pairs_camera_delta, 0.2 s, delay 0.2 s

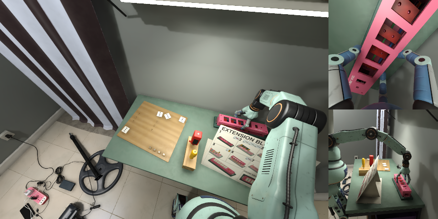R 569 85 855, 0 62 79, 29 -75 59, 81, tips 0 -60 146, 33 22 146, -40 22 147. Base. Camera 803, 0 -61 -79

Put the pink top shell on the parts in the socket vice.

position x=+0 y=+9 z=+12 grip=-15 thumb thumb_x=+1 thumb_y=+17 thumb_z=-1 index index_x=-6 index_y=-16 index_z=-3 middle middle_x=-1 middle_y=-6 middle_z=+0 | base forward=+0 left=+0 turn_left=+0.0
